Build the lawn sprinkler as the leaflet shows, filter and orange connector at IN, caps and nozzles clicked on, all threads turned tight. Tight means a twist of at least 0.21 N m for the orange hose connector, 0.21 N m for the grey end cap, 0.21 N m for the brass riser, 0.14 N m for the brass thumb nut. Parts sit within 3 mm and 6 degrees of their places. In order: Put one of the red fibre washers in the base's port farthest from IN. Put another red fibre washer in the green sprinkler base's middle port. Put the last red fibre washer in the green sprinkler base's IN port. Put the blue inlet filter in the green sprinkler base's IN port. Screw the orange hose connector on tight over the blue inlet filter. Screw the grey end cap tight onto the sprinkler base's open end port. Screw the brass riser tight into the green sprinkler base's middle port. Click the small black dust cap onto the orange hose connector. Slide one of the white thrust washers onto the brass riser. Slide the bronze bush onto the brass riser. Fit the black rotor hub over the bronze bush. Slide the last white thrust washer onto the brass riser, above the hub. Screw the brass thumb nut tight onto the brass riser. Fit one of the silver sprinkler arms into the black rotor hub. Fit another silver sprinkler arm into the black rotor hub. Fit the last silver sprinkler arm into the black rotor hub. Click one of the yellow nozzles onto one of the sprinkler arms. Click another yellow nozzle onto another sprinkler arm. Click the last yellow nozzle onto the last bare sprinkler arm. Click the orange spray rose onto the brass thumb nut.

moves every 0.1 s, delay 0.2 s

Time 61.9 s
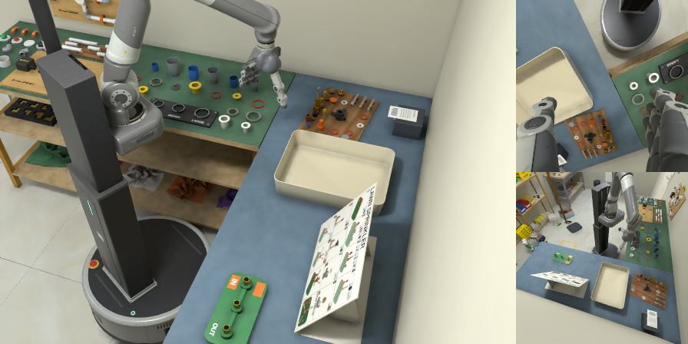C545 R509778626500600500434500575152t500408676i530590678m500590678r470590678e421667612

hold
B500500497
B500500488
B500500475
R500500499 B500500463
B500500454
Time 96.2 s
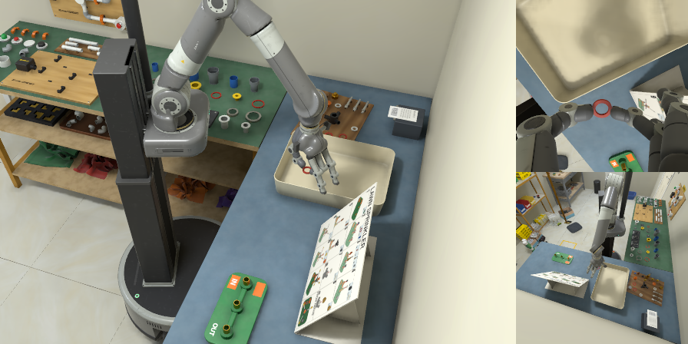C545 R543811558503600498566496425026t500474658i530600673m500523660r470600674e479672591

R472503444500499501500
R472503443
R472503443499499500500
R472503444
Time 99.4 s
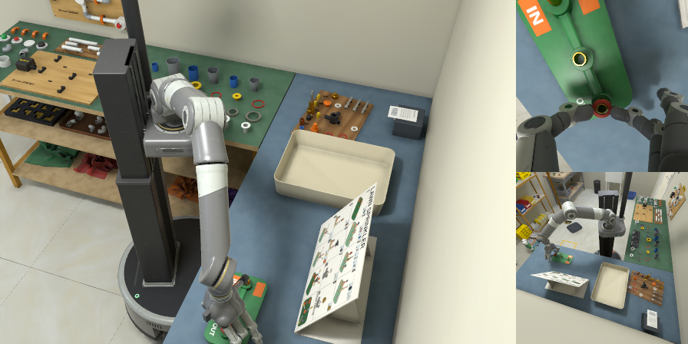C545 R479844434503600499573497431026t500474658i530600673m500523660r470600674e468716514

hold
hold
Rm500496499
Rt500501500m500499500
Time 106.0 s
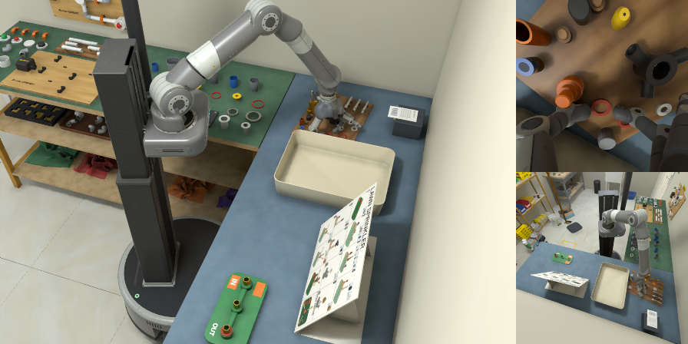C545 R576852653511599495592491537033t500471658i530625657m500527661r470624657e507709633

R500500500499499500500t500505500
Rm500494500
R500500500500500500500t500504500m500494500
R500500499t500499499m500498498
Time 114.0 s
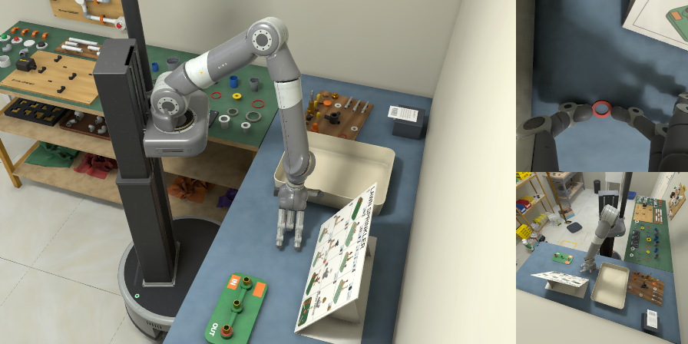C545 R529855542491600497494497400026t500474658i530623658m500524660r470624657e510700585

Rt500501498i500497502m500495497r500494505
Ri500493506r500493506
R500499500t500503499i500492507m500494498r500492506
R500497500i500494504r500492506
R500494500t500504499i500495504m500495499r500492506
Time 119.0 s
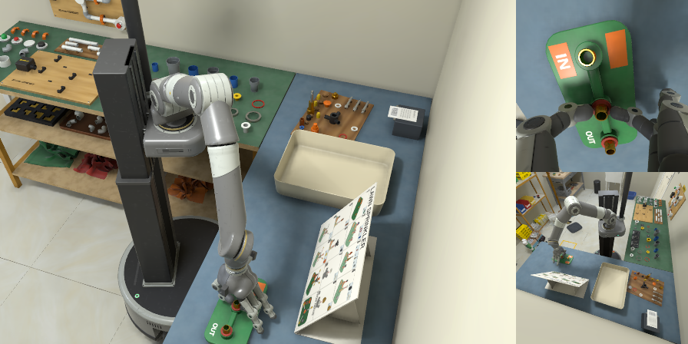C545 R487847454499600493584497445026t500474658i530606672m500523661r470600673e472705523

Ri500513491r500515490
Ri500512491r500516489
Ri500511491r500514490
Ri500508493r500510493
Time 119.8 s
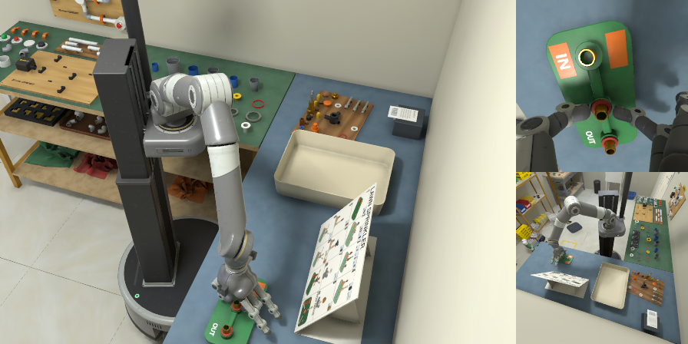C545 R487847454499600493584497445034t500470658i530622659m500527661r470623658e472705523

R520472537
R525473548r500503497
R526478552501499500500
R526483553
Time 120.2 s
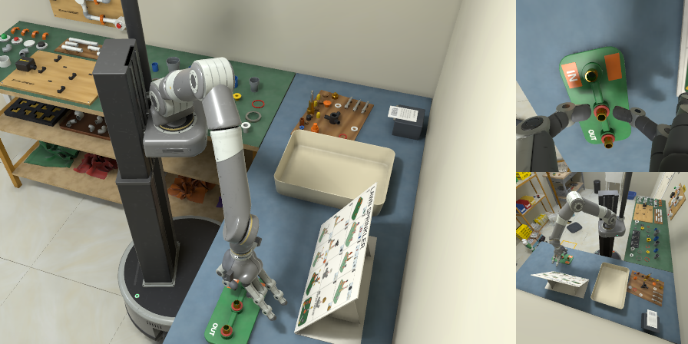C545 R492838463499600492584497445033t500471658i530624657m500527661r470624657e474695532

R527485554501500500500
R528487555
R528488554502500500500
R528489554e507488535
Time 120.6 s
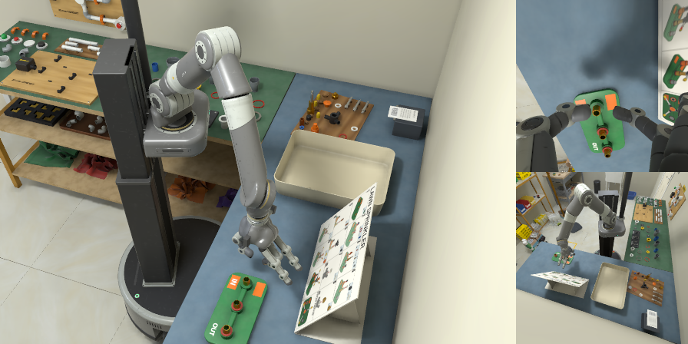C545 R504829486500600492584496446033t500471658i530624657m500527661r470625657e477684549

R528491554e507489536
R528492555501500500500
R528492555
R528493554501500499500
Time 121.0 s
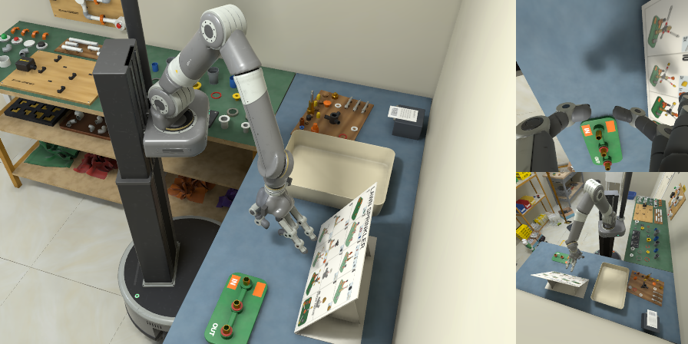C545 R516825511500600494584497446033t500471658i530624657m500527661r470625657e480678565

R528494555
R528495555
R528496555
R528496555501500500500
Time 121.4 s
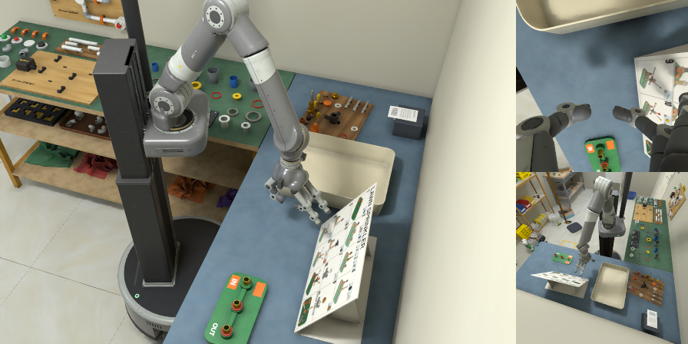C545 R529821535501600494584496445033t500471658i530624657m500527661r470625657e481675579

R528497555
R528498555
R528499555501500499500
R528499555
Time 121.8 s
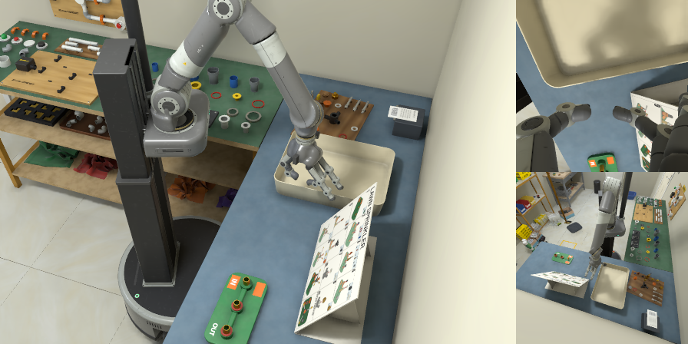C545 R542820559501600494584496445033t500471658i530624657m500527661r470625657e484675591

R528500555
R528501555501499500500
R529501555
R528502555501500499500
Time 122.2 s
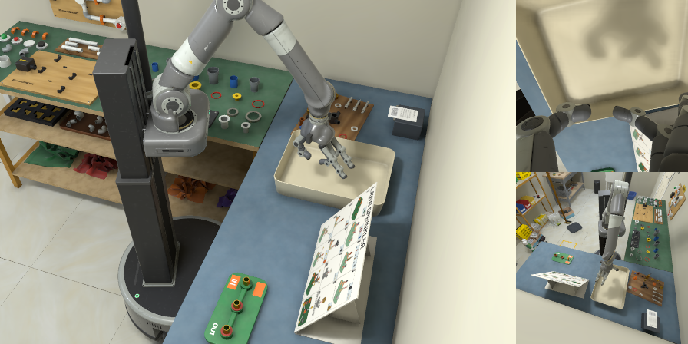C545 R554819584501600495584496445033t500471658i530624657m500527661r470625657e488678602

R528504556
R528506555501500499500
R528508554
R527510554
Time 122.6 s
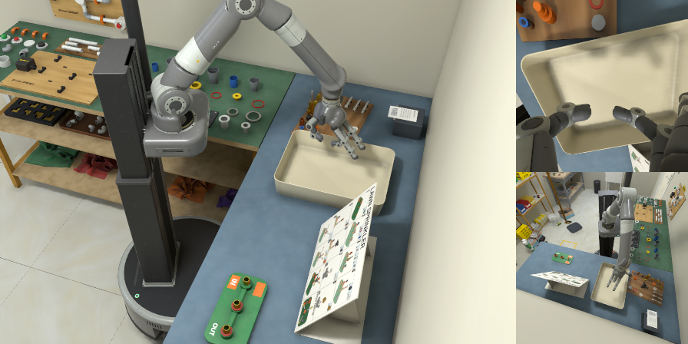C545 R567820608501600496584497445033t500471658i530624657m500527661r470625657e494685613

R527512554501500499500
R527517553
R525523549502500499500
R520534539
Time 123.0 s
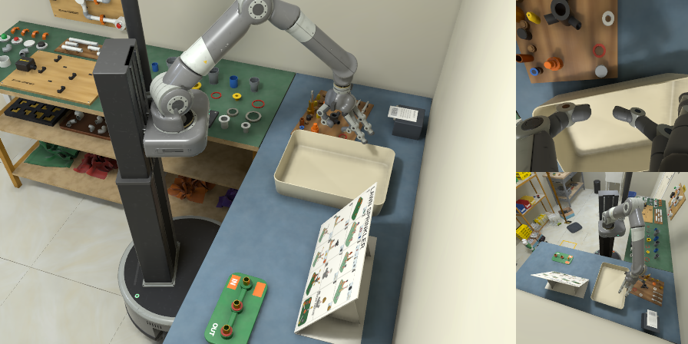C545 R580825632502600496584497445033t500471658i530624657m500527661r470625657e501696624

R514541527
R507536513
R503524503
R501511498
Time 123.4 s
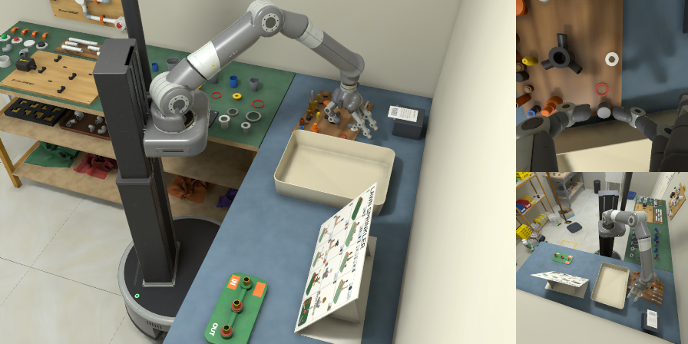C545 R589839650501600497584497445033t500471658i530624657m500527661r470625657e509713633

hold
R500500499
hold
R500501499
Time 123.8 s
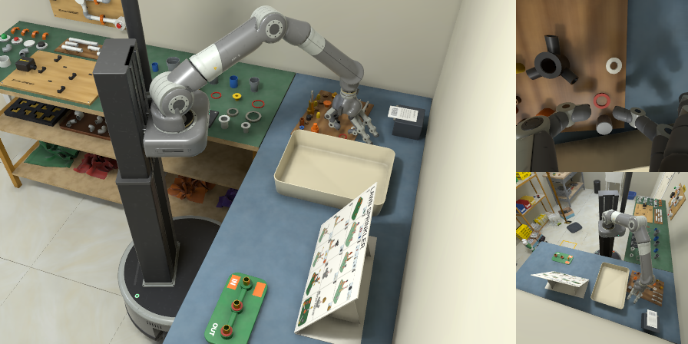C545 R590845651502600498584497445033t500471658i530624657m500527661r470625657e511717634

R500505499
R501510498500500499500
R501515498
R500518499
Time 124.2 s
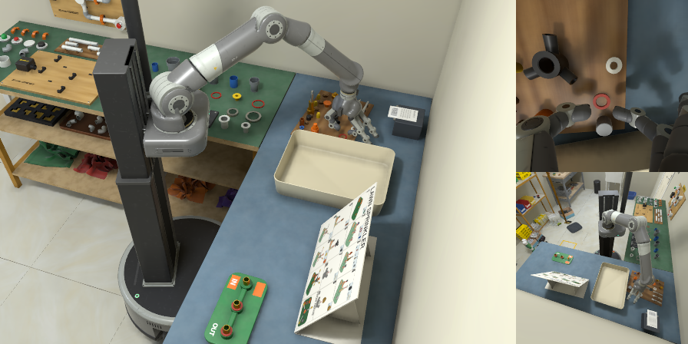C545 R590847651503600498584497445033t500471658i530624657m500527661r470625657e512717634

R500513500
R500506500
hold
hold
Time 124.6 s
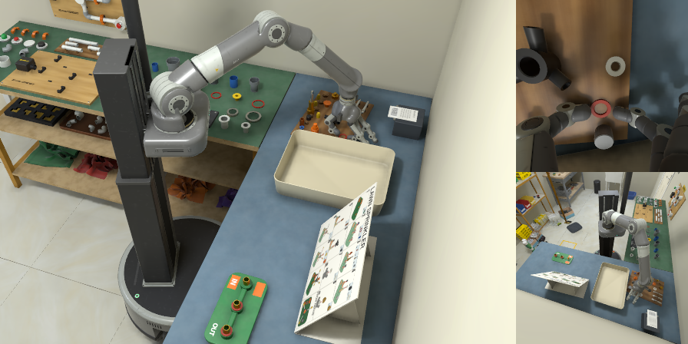C545 R590853650503600498584496445033t500471658i530624657m500527661r470625657e513721634

Rt500504500m500495499
Rm500494499
Rt500504500
Rt500503500m500495500
Rt500499499m500498499r500499501
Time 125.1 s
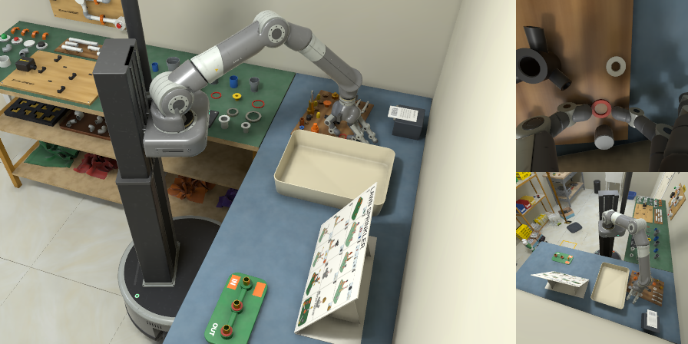C545 R590853650503600498584496445028t500473658i530624657m500524660r470625657e513721634

Rt500501499i500494505m500495498r500494505
R500501500i500493506r500493506
R500499500t500503499i500493506m500495498r500493506
R500497500i500492506r500492506
R500493500i500492506r500492506
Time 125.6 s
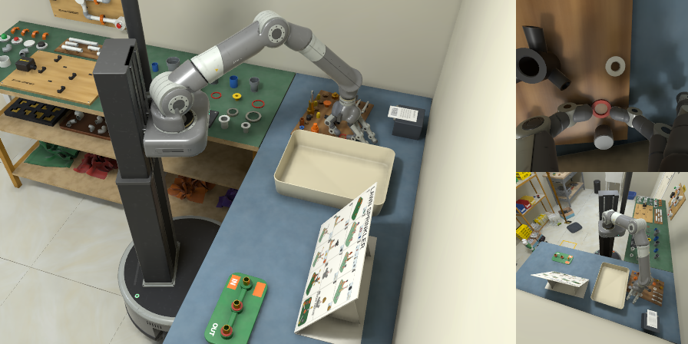C545 R590853650503600498584496445026t500473658i530621660m500522660r470621660e513721634

R500490500i500492506r500492506
R500486500i500492505r500492505
R500485500i500492505r500492505
R500489500
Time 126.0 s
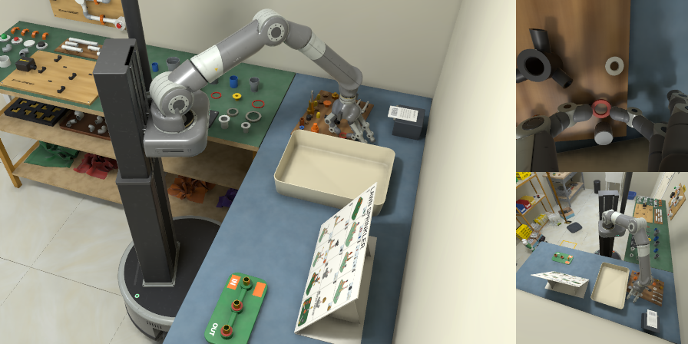C545 R590850650503600498584496445026t500473658i530612667m500522660r470612667e513720634

Ri500494503r500495503
hold
hold
R500489500
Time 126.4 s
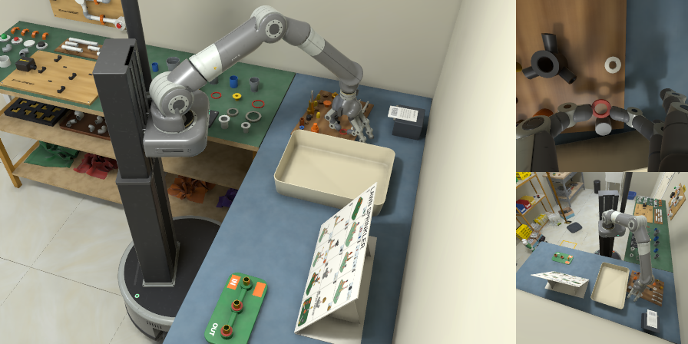C545 R590846650503600498584496445026t500473658i530603672m500522660r470604672e511717634

R500476499
R499459498i500499501r500498501
R496450494
R488454478
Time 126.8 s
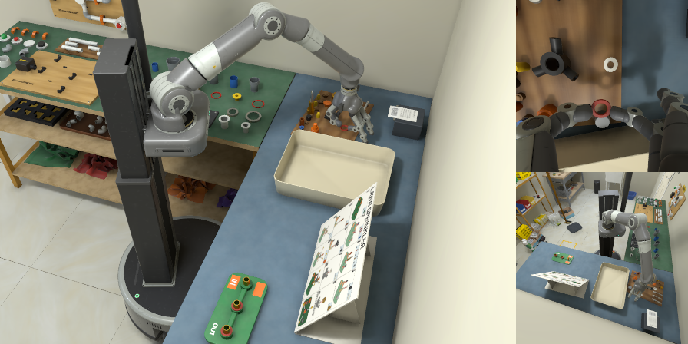C545 R590839650503600498584496445026t500473658i530601673m500522660r470602673e510714633

R479466461
R474478450
R472486447
R471491446
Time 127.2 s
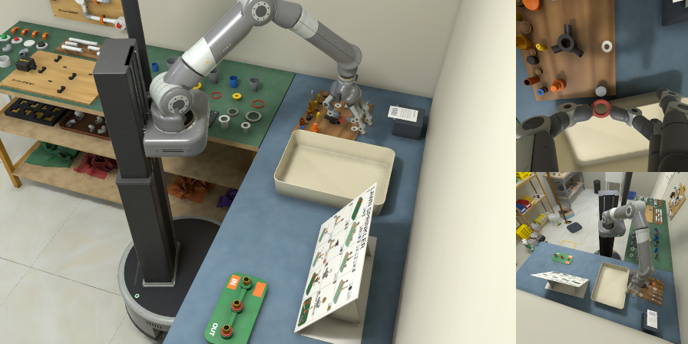C545 R584821638504600498584496445026t500473658i530600674m500522660r470601674e502698627

R471493445500500501500
R471494445
R471496445500500501500
R471497446
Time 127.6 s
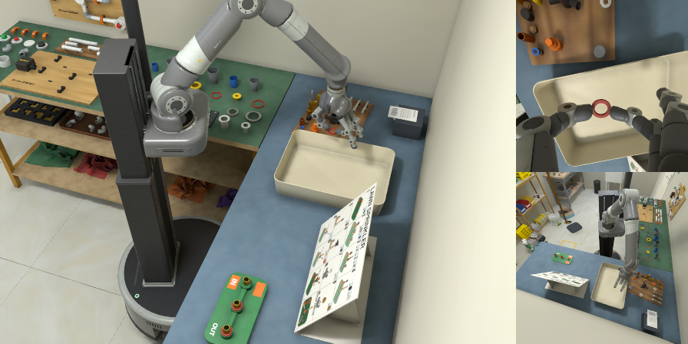C545 R571817614504600499584496445026t500473658i530600674m500522660r470601674e494685615

R471498446
R471499445
R471500445
R471501446
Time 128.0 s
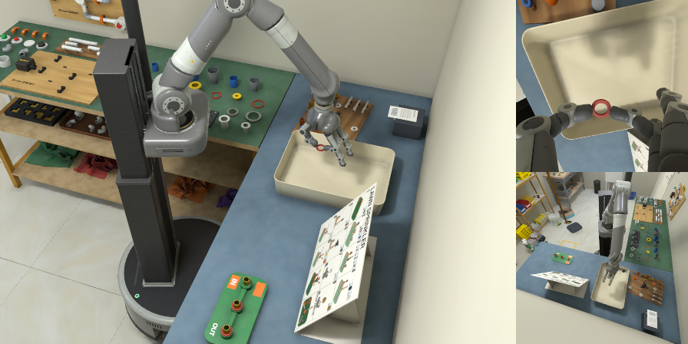C545 R557816591504600499584496445026t500473658i530600674m500522660r470601674e487677604

R472502446
R471502446
R471502445500500500500
R471504445
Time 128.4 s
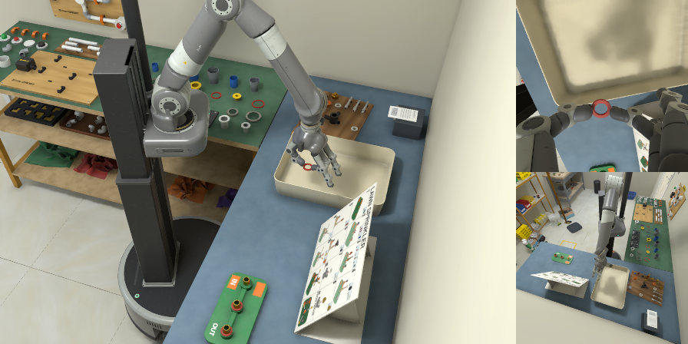C545 R544816567504600499584496445026t500473658i530600674m500522660r470601674e481674593

R472504446
R471505446
R471505446
R472506446
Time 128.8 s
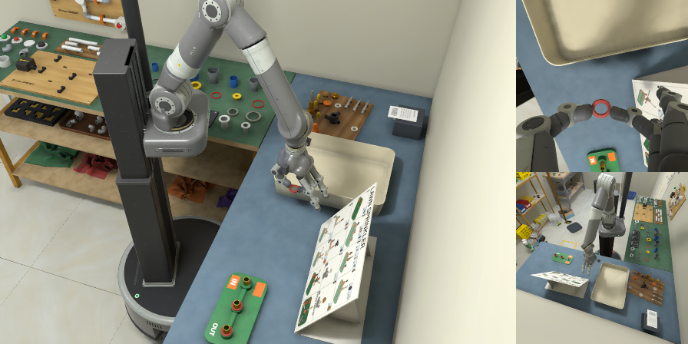C545 R531818542504600499584496446026t500473658i530600674m500522660r470601674e478673581

R472507446500500500500
R471509446
R471509446
R472511446
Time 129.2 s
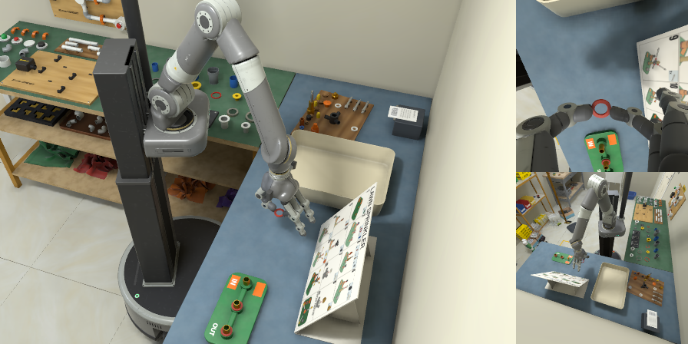C545 R518821519504600500584497446026t500473658i530600674m500522660r470601674e476675569

R472512447
R472514447500500500500e500518467
R473517448e500520465
R474522452e498523463
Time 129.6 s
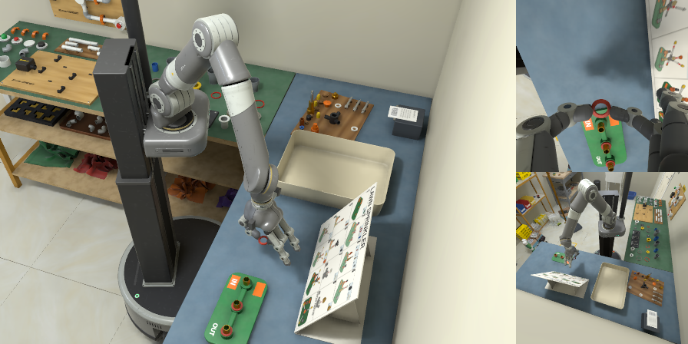C545 R505826495504600500584497446026t500473658i530600674m500522660r470601674e475680554

R477526457e496525465
R485523472e498520475
R494517488e500512486
R499508498e501505495
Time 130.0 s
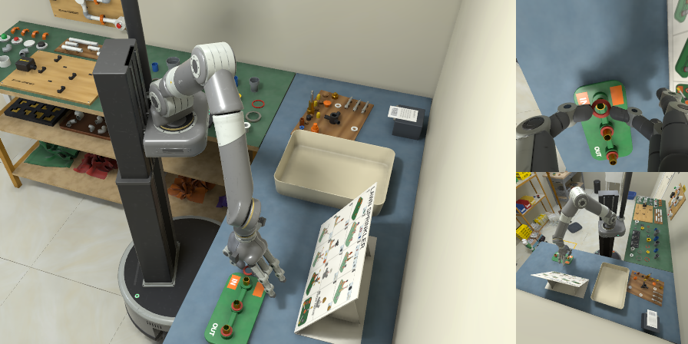C545 R494836475504600501584498446026t500473658i530600674m500522660r470601674e474691537

Re500501500
hold
hold
hold
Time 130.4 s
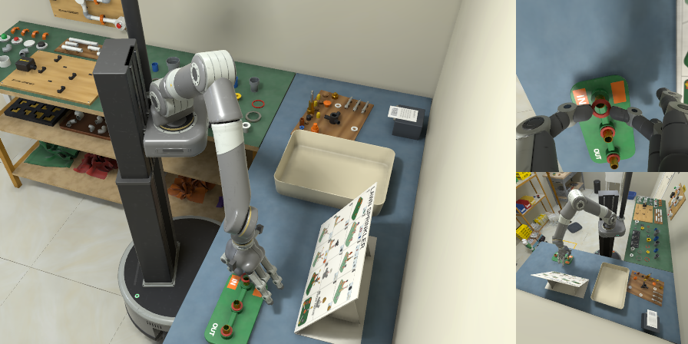C545 R493840473504600500584497446026t500473658i530600674m500522660r470601674e474694534

hold
R500503501
R500507502
R500511502
R500513501499500500500
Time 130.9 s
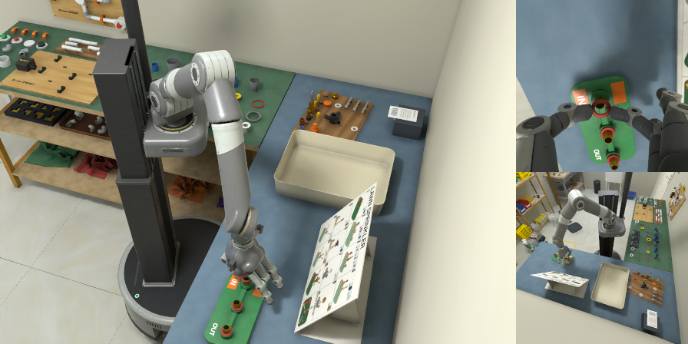C545 R493840473504600500584497446026t500473658i530600674m500522660r470601674e474694534

R500514500
R500513500
R500508500
R500503500
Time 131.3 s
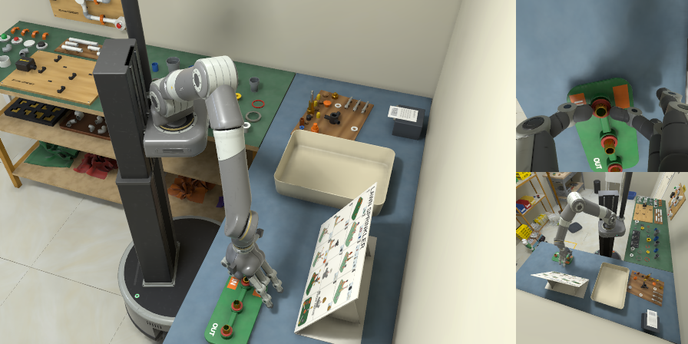C545 R493846474504600499584497446026t500473658i530600674m500522660r470601674e475697531

R500500500
hold
Rm500496499
Rt500501500m500499500
Rt500499500m500501500
Rt500497500m500502500
Rt500496500m500504500
Rt500498500i500505498m500504500r500504498
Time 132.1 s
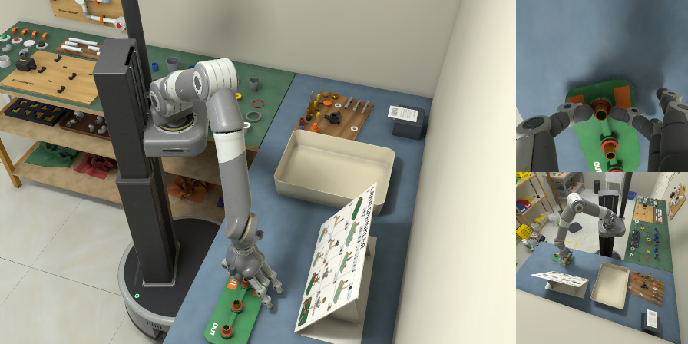C545 R493847474504600499584496446026t500473658i530600674m500522660r470601674e475699530

Ri500514491r500514491
Ri500515490r500516490
Ri500517488r500515489
Ri500513490r500512491
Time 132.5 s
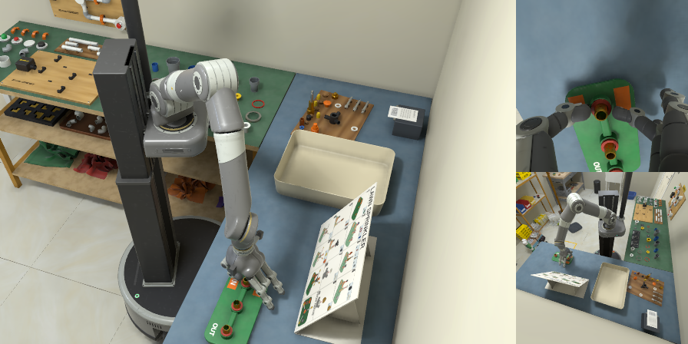C545 R493848474504600499584496446033t500470658i530608670m500526660r470608670e475699530

R500499500i500509493r500508493
R501493503500496500500r500506495
R502486508500491500500i500504496
R506478523499481500500i500502498r500504496
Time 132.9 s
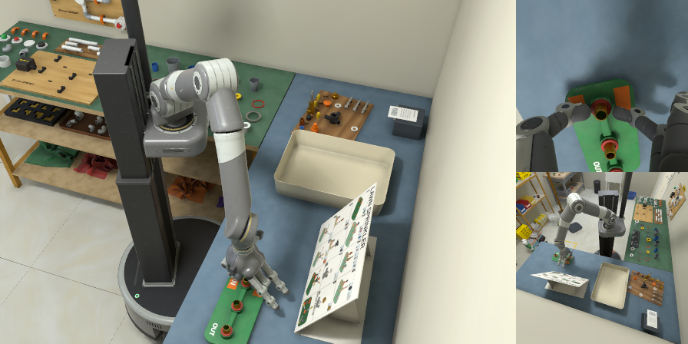C545 R493847474504600499584497446033t500470658i530622660m500527660r470623659e475699530

R511474539498472501500t500504500m500496500r500503497
R514475550498467501500t500502500m500497499r500502498
R515479555498465501500t500506498i500499500m500491496r500499500
R515483556499465501500t500499500i500503497m500499500r500503497
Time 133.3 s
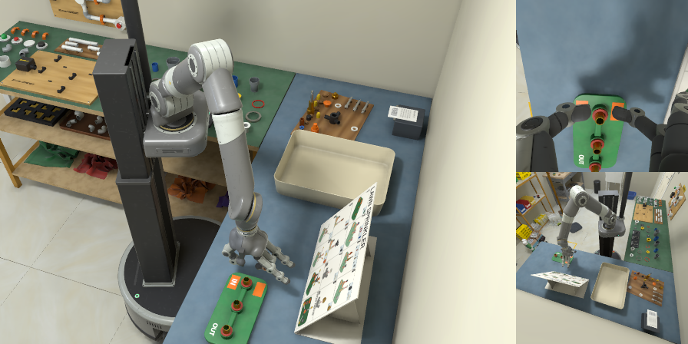C545 R497837486504600498597496477030t500472658i530622660m500525660r470622660e472689538

R516486557499465502500t500504499i500501499m500493498r500502498
R517488557499465502500t500501501i500506495m500501502r500506495
R517489558499465502500t500502499i500504496m500496499r500504496
R516490558499465501500t500507497i500500499m500491496r500501499
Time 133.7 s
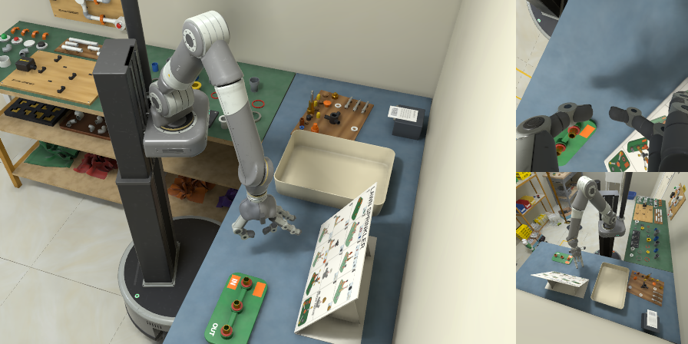C545 R504830511503600497595498531022t500474657i530619662m500520658r470619662e469678552

R515491558499465501500t500501500i500504496m500502501r500503497
R516492558499466502500i500505496
R517493558499466502500i500509492
R517494558499465502500i500505496
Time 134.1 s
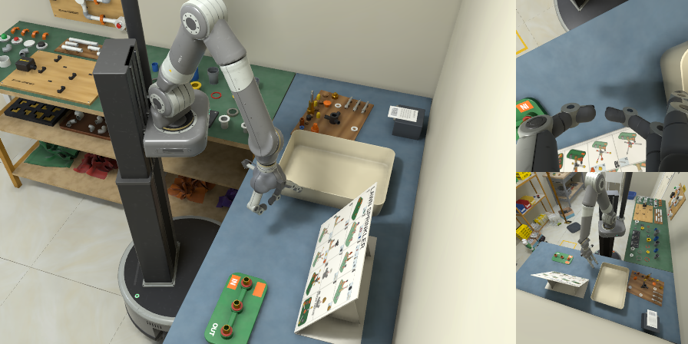C545 R512826537503600496565501576015t500478656i530618662m500516657r470622659e468672565

R516494558499465502500m500502501
R516495558499466502500
R516497558500466502500
R516498558500465502500i500502498
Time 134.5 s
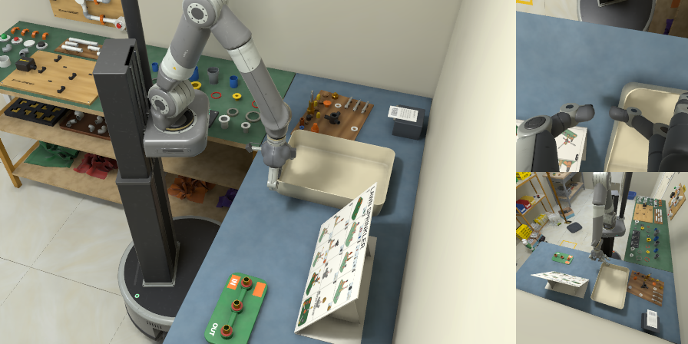C545 R519823562502600494517505598022t500476657i530624658m500522660r470625657e468669576

R516498558499465502500i500502498
R517499558499466502500
R517500558500466502500
R517501558500465502500i500503497
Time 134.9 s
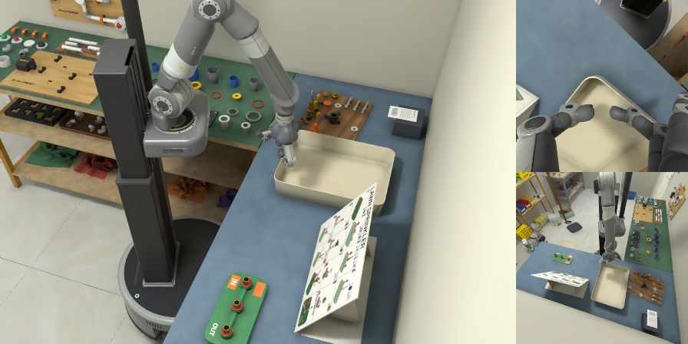C545 R527822588502600493463507593023t500476657i530623659m500522660r470625657e472669583

R516502558499465503500
R516504558499466503500
R516505558499466502500
R516507558500465502500
